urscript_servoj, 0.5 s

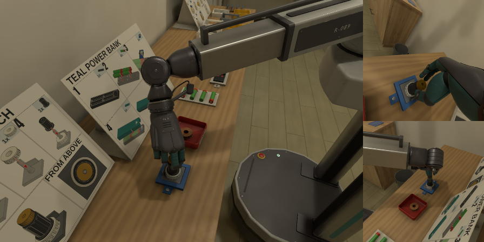R joints -42 81 196 37 -82 -96, 463 519 883, 2 0 -100, -67 74 -1, 33, tips 15 24 122, 24 71 123, 6 72 123, -8 32 78, -18 32 70. Torso joints 697. Camera 295 843 1358, 30 -67 -68, -91 -42 1
servoj([-0.7312, 1.4055, 0.196, 0.6431, -1.4325, -1.6836])
rq_move(165)
set_thumb([0.015, 0.024, 0.122])
set_index([0.024, 0.071, 0.123])
set_middle([0.006, 0.072, 0.123])
set_ring([-0.008, 0.032, 0.078])
set_little([-0.018, 0.032, 0.070])
set_torso([0.697])

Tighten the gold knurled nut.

servoj([-0.8236, 1.4246, 0.292, 0.3590, -1.9674, -2.5185])
set_thumb([0.015, 0.023, 0.122])
set_ring([-0.008, 0.031, 0.077])
set_little([-0.018, 0.033, 0.071])
